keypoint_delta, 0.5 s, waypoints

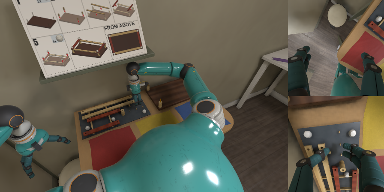R -69 646 632, 0 100 0, 35 0 -94, 33, tips 0 -26 145, 12 25 146, -12 25 146. L -375 535 239, 0 100 1, 60 -1 80, 126, tips 0 75 145, 12 -74 147, -12 -74 147. Base. Camera 719, -2 69 72, 100 3 0

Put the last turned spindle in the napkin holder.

R415511449494500502504500497t500500500i500500500m500500500 L500500500500500500500500500 B500500500
